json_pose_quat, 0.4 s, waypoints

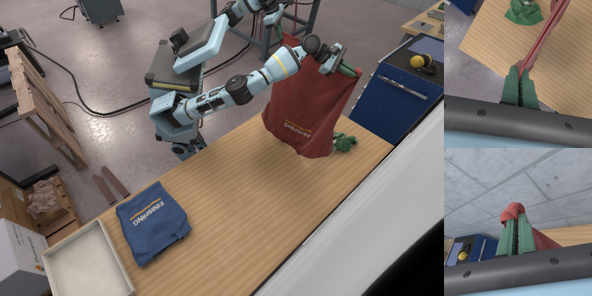R 747 -206 661, 88 -28 -38, -44 -77 -47, 4. L 495 78 665, 45 -4 -89, -45 -87 -19, 3. Base. Camera 292 -1005 1207, -6 60 -80, 100 6 -3
{"right": {"position": [0.747, -0.206, 0.661], "rotation": [0.062, -0.760, 0.336, -0.553], "gripper": 0.004}, "left": {"position": [0.495, 0.078, 0.665], "rotation": [0.038, -0.939, 0.251, -0.231], "gripper": 0.003}, "base": [0.000, 0.000, 0.000]}

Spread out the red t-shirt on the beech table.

{"right": {"position": [0.740, -0.212, 0.648], "rotation": [0.061, -0.761, 0.336, -0.551], "gripper": 0.000}, "left": {"position": [0.488, 0.071, 0.652], "rotation": [0.039, -0.940, 0.246, -0.231], "gripper": 0.000}}
